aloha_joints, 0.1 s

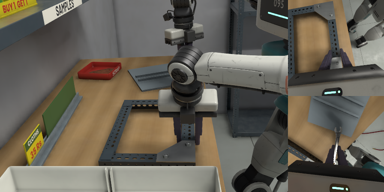R joints 126 51 -126 126 -74 72 140, 351 -214 70, -4 2 -100, -96 -26 3, 13. L joints 85 47 -90 94 -73 75 116, 463 147 30, -12 -39 -91, -95 31 0, 34. Torso joints 330. Base. Camera 677 832 478, -14 -90 -41, -98 19 -7
[1.480, 0.816, -1.563, 1.642, -1.267, 1.317, 2.027, 0.27, 2.199, 0.894, -2.208, 2.204, -1.284, 1.252, 2.441, 0.10, 0.330, 0.000, 0.000, 0.000]

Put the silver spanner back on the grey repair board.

[1.479, 0.819, -1.564, 1.649, -1.268, 1.314, 2.040, 0.00, 2.162, 1.094, -2.164, 2.208, -1.354, 1.389, 2.378, 0.00, 0.331, 0.000, 0.000, 0.000]
